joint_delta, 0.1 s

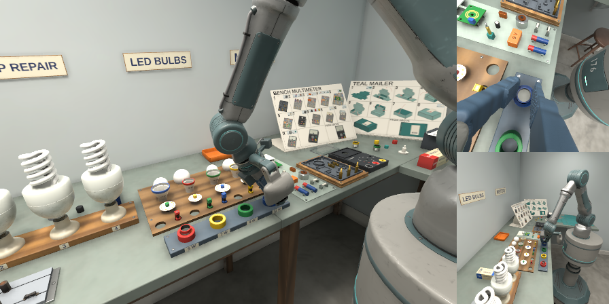R joints -40 33 124 -34 52 -22, 372 144 43, 1 -57 -82, -100 -1 -1, 25. Torso joints 136. Base. Camera -42 502 385, 82 -43 -37, -48 -87 -6

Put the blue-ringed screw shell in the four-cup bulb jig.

R500506499498495504489 B500500500
